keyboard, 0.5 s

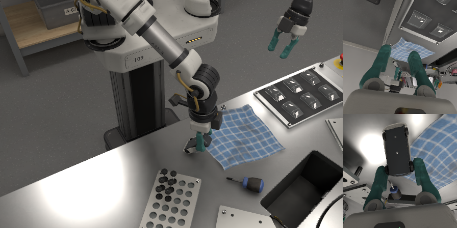R 85 719 563, 9 100 -3, 36 0 93, 43. L 319 642 835, -33 90 -26, 62 0 -79, 30. Camera 788, 0 74 67, 100 0 0

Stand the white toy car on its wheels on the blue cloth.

R> a5 r6 w2 x6
